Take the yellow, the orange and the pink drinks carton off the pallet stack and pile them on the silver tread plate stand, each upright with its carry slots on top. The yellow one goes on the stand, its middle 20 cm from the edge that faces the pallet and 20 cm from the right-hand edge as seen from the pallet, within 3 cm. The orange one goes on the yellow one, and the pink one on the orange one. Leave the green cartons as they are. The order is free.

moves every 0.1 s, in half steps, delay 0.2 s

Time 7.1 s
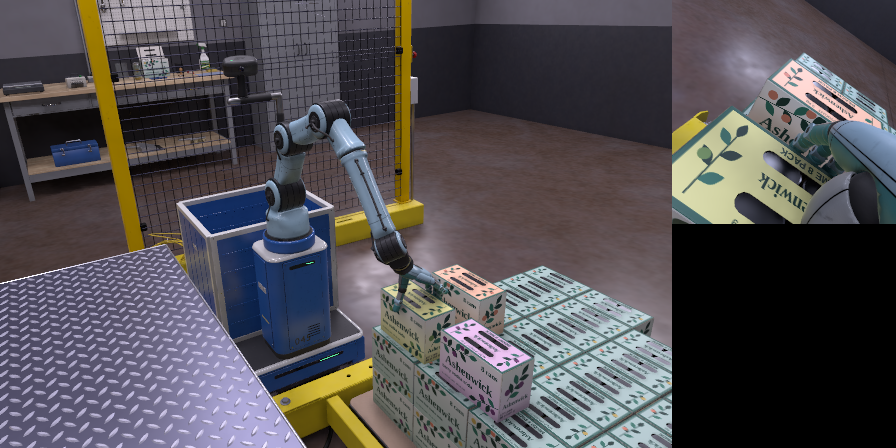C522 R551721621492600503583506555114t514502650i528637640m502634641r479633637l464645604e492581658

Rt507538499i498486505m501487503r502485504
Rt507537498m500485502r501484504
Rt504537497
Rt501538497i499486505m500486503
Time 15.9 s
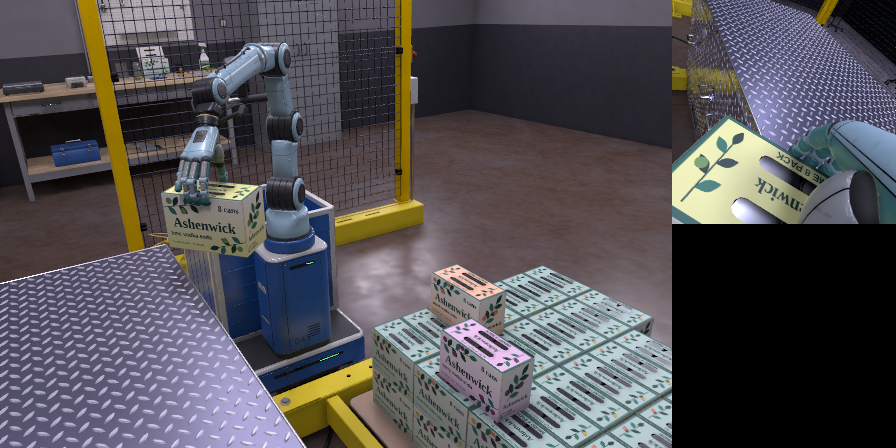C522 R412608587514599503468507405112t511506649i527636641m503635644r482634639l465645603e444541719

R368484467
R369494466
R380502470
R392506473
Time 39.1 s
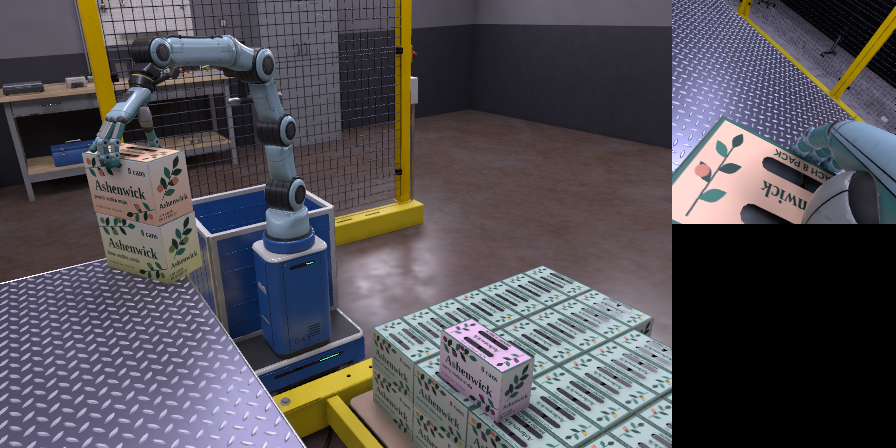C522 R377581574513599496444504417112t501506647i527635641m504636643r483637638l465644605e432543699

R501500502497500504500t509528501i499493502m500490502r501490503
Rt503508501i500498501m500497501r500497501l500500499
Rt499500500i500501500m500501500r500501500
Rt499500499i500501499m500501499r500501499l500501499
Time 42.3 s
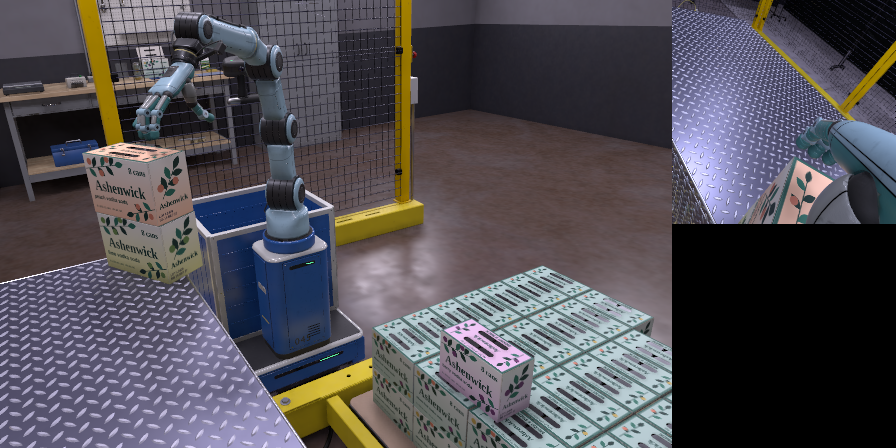C522 R410568570511599496451502413114t518462629i525649630m505649631r485649627l465644605e440541702

R622528487501452497500
R611532488501450497500
R605534488501450497500
R603536489500450500500
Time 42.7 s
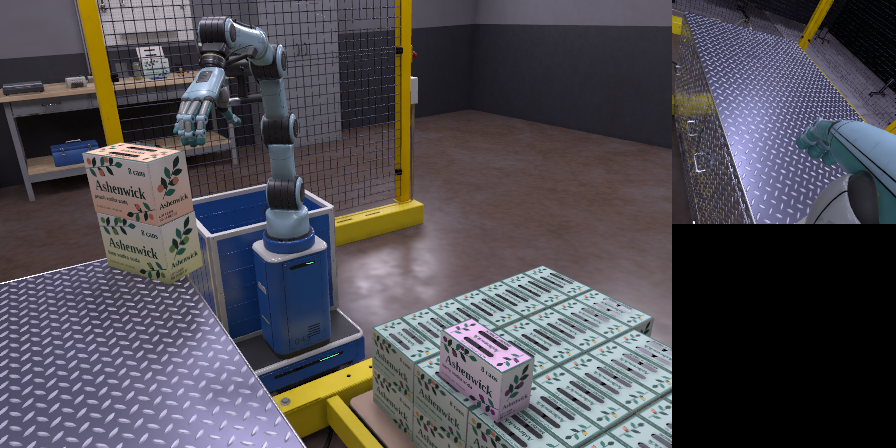C522 R431571568511599500474502404114t518462629i525649630m505649631r485649627l465644605e442541704

R601540490500450500500
R601542488499450498500
R599546489501450497500
R596548488501450497500
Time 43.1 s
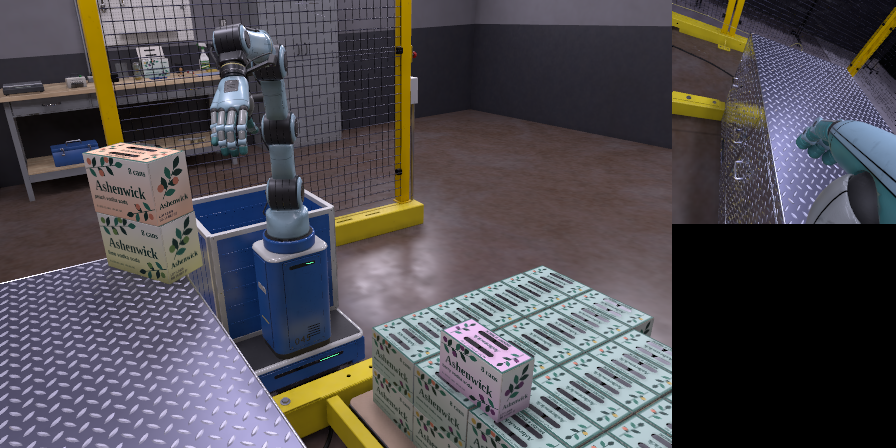C522 R447577567510599503501503400114t518462629i525649630m505649631r485649627l465644605e444541702

R597550490502450499500
R594552489500450500500
R594554489500448500500
R592556490499448498500
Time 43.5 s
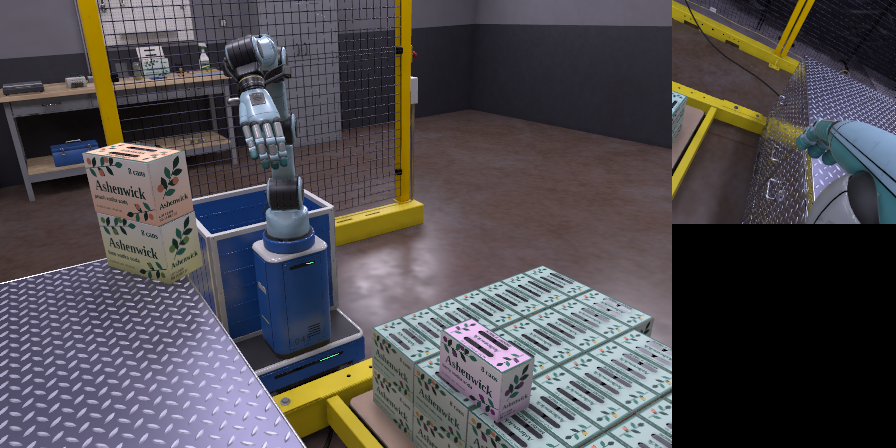C522 R465586565508599507532504405114t518462629i525649630m505649631r485649627l465644605e446543697

R592558490499450498500
R592560490499450498500
R591560491500450500500
R590564489502450499500
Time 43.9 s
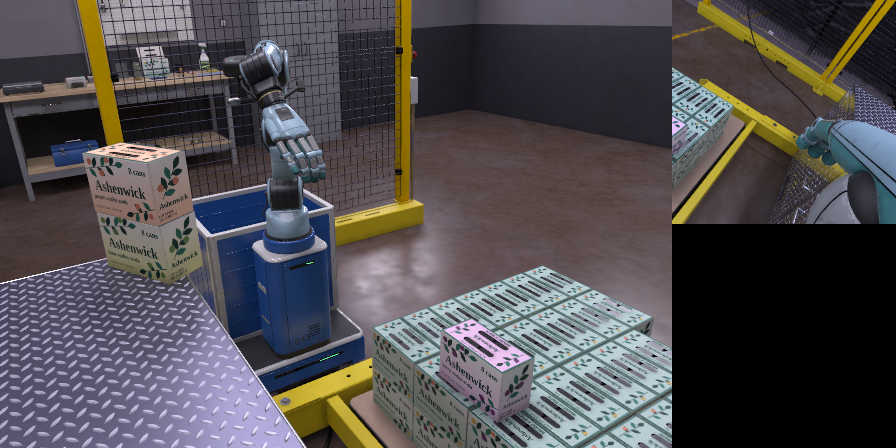C522 R480595564505600508557504418114t518462629i525649630m505649631r485649627l465644605e448545690

R588564490502450499500
R587568488500450500500
R586568491499450498500
R584570491499450498500
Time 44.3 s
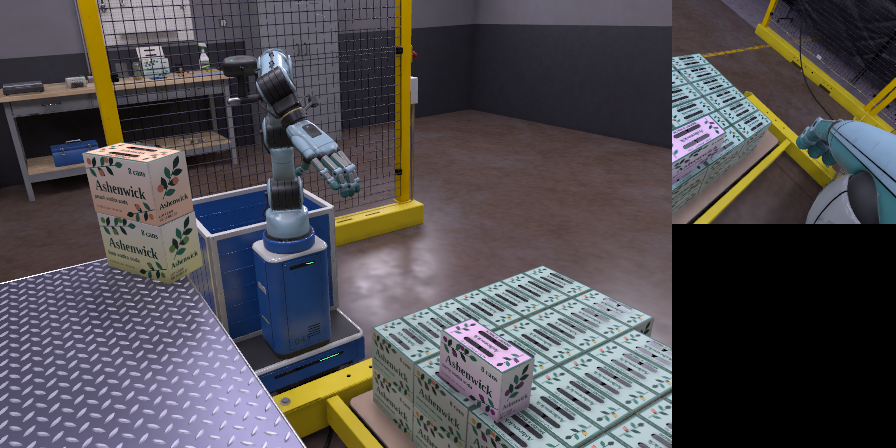C522 R494605562502599510577505437114t518462629i525649630m505649631r485649627l465644605e452549680

R584570491499450498500
R584570491500450500500
R584572491500450500500
R583572492500450500500
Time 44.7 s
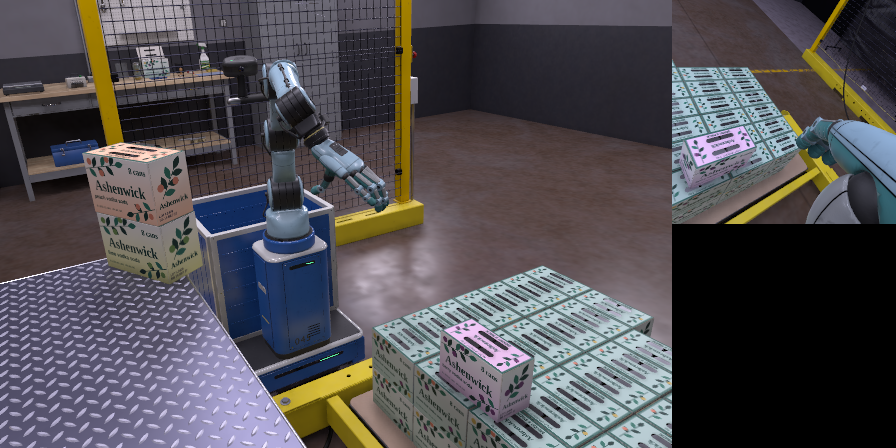C522 R508616561499600509592505461114t518462629i525649630m505649631r485649627l465644605e457554670

R582572490500450500500
R580574491500452500500
R581574493500452500500
R579574494500452500500
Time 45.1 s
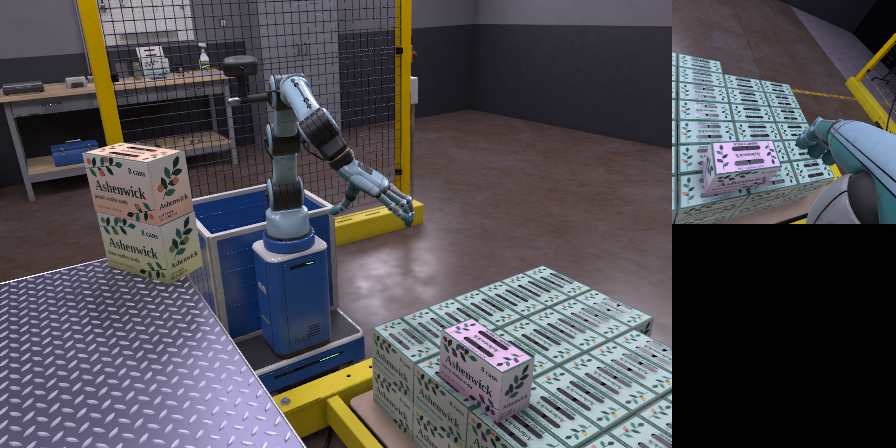C522 R519626560496600509599505485114t518462629i525649630m505649631r485649627l465644605e462559661

R581576493499450498500
R579576494499450498500
R581578493500450500500
R585582493500452500500
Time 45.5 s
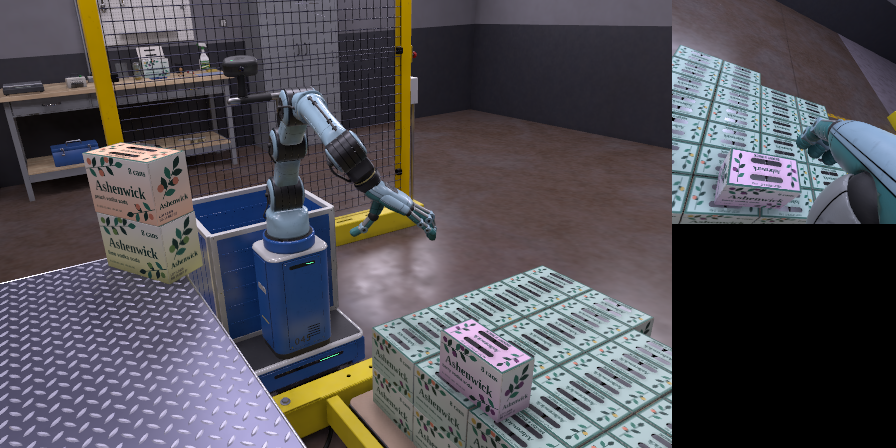C522 R533639558493600506599506516114t518462629i525649630m505649631r485649627l465644605e472572648

R591590492500454500500
R598598492500458500500
R601602490500462500500
R604604491500470500500
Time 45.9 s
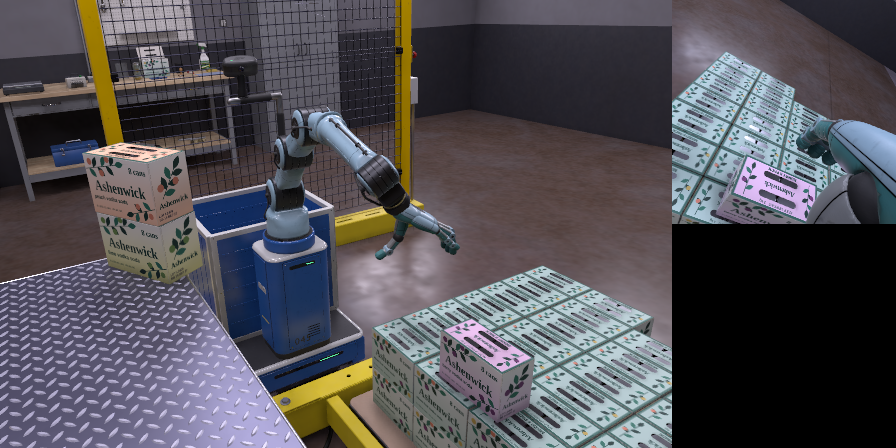C522 R546651557492600504592506538114t518462629i525649630m505649631r485649627l465644605e480582640

R606604490500478500500
R607604492
R607600492499494498500
R602594492
